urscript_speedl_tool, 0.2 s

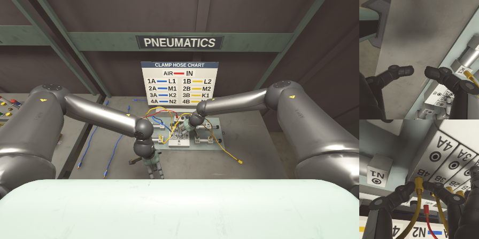R 54 744 406, -16 95 27, -87 0 -50, 9, tips 0 -15 143, 23 86 141, 0 12 144, -23 88 140. L -141 678 165, -2 100 2, -33 -2 95, 16, tips 0 18 129, 23 -102 129, 0 -16 130, -23 -100 131. Base. Head 0 57. Camera 818, 0 84 54, 100 0 0

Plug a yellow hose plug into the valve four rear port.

speedl(in_tool([-0.011, 0.001, -0.030, 0.00, 0.00, 0.00]), a=5) # right
rq_move(189) # right
set_thumb([0.000, -0.044, 0.006]) # right
set_index([0.000, 0.026, -0.020]) # right
set_middle([0.000, 0.057, 0.010]) # right
set_ring([0.000, 0.033, -0.027]) # right
speedl(in_tool([0.000, 0.000, 0.000, 0.00, 0.00, 0.00]), a=5) # left
rq_move(223) # left
set_thumb([0.000, 0.000, 0.000]) # left
set_index([0.000, 0.000, 0.000]) # left
set_middle([0.000, 0.000, 0.000]) # left
set_ring([0.000, 0.000, 0.000]) # left
set_base([0.000, 0.000, 0.00])
set_head([0.00, 0.00])
